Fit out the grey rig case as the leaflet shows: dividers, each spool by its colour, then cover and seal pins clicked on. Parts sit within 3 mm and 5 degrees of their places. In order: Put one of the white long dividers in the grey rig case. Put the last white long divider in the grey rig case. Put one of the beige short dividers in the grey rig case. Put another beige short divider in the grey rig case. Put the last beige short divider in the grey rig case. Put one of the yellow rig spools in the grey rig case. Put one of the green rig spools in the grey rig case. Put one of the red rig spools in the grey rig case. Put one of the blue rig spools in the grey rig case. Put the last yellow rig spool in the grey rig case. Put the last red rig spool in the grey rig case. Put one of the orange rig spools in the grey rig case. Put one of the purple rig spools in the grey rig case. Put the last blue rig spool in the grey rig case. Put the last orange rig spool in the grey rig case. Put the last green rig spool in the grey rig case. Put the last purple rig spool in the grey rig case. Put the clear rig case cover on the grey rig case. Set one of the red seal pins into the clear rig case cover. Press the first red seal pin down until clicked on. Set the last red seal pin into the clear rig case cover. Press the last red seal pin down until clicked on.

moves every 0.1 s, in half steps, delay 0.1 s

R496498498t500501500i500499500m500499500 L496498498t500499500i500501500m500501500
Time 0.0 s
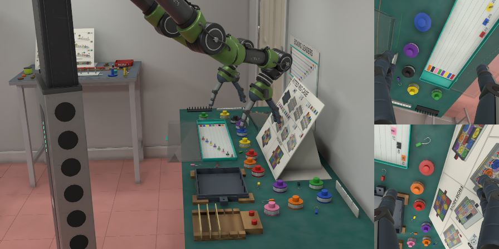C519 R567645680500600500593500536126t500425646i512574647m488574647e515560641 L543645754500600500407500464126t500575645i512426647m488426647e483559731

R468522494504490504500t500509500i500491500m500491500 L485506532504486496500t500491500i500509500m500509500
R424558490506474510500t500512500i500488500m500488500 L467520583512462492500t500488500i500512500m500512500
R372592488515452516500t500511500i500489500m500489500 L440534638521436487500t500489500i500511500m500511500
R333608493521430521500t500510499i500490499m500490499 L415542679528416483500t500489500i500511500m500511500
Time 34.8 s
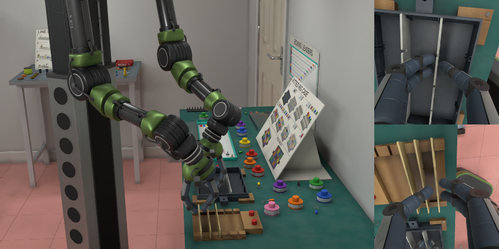C519 R507665555500600500400500498010t500486645i512512646m488513646e427586610 L520674611510598482401509497008t500513645i512488647m488488647e490583689

hold
hold
R499506501 L500486506500498500500
R499522501 L502464511501494501500
R501534501 L505446536505482506500t500508501i500492500m500492500
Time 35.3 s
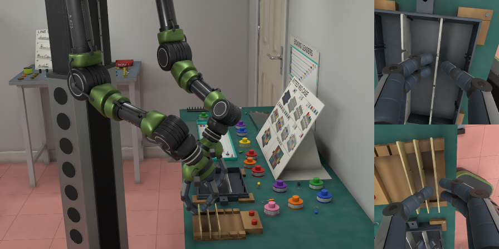C519 R507666555500600500400500498010t500486645i512512646m488513646e427586610 L520673611510598482401510496013t500515645i512486647m488486647e490583689

R500540503 L508440573512464511500
R500534503t500504500i500495500m500495500 L514444613516444515500
L523448640517430517500t500503500m500497500
R499510501t500504500i500495500m500495500 L528452659516420515500
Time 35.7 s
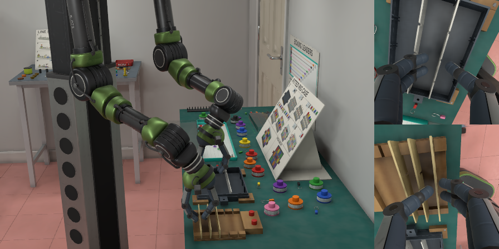C519 R507672555500600500400500498007t500487645i512511647m488511647e428586608 L521664622507599489403505476027t500523646i512479647m488478647e485585697

Rt500504500i500495500m500495500 L535458667516416512500
Rt500504500i500496500m500495500 L539466671512414508500
Rt500502499i500498499m500498499 L545472671511414504500
R499492501t500508496i500494497m500494497 L549478673508412501500
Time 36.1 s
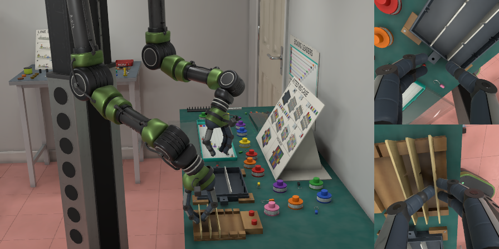C519 R507673555500600500400500498000t500490646i512507647m488507647e429586608 L527658648503600499423501437028t500523646i512478647m488478647e474586712

R499478501t500513493i500490495m500490495 L552480673509412498500
R501458510500494500500t500514493i500489495m500490495 L554482673507412496500
R506436524499486501500i500488495m500489495 L554484673507412493500
R512430553500468503500 L556484675507412493500
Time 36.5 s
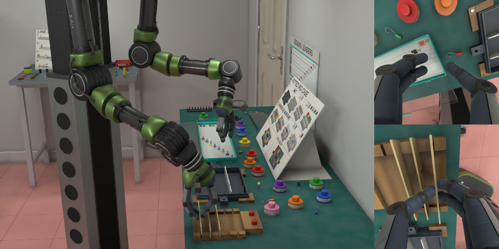C519 R508669556500600500400500497000t500492644i512507646m488507646e428586609 L536655675502600503460504408029t500523646i512478647m488478647e461585715

R520440589498448504500 L556486675507414493500
R527460618500430506500 L554486676507414493500
R533478637498422507500 L556486675507414493500
R534490644499416508500 L554488676507412493500
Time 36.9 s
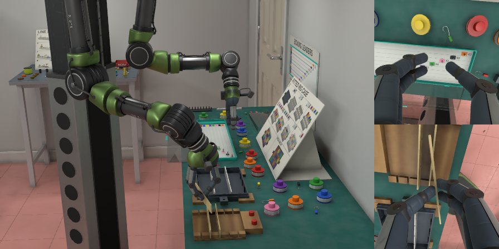C519 R511660569498600499405498469000t500492644i512506646m488507646e425586612 L545652703503600507507507400029t500523646i512478647m488478647e457584708

R535496645498416507500 L549490676507412493500
R533500647501414507500 L537496678506412495500
R533502647501414507500 L524504679503412495500
R535504648501414507500 L509514679502412496500
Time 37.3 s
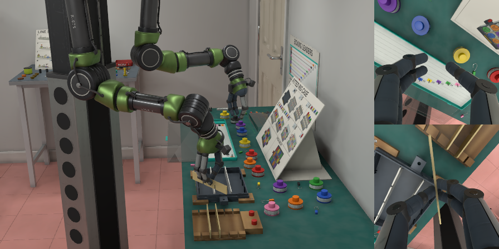C519 R516660592495600495429493430000t500492644i512506646m488507646e427586612 L552651730501599510552508415029t500523646i512478647m488478647e463585704

R535504648501414507500 L496522680499412496500
R533508647501416507500 L488526679496412496500
R531512641501418507500 L480530680496412496500
R528516625502428506500 L475534680496414496500
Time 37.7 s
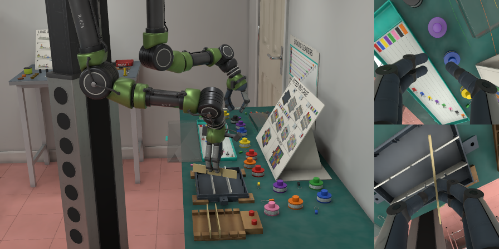C519 R522661615493599492468490406000t500492644i512506646m488507646e434586612 L552654758499600508586505448029t500523646i512478647m488478647e472586706

R522520603501440504500 L469536679493414495500
R515518572503458503500 L468536675493414495500
R507512542501476501500 L467534671493416495500
L471530651496426496500
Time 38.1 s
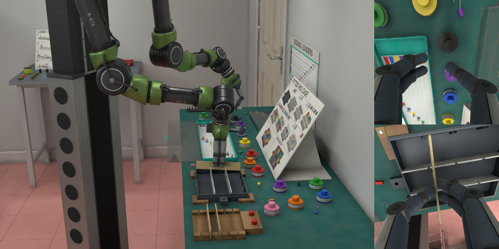C519 R526664631494599489500489401000t500492644i512506646m488507646e445584614 L548660785499600502600501493029t500523646i512478647m488478647e481586715

L474524624497438497500
L480516587499456499500
L487508549
L493502522
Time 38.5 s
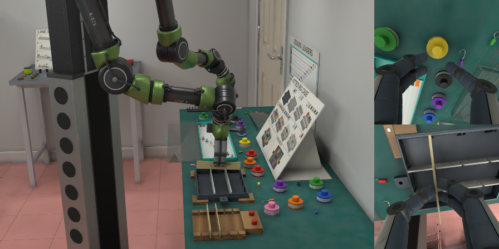C519 R526664632494599490502490401000t500492644i512506646m488507646e447583615 L545664804500600499597500525029t500523646i512478647m488478647e487584727

hold
hold
hold
hold
hold
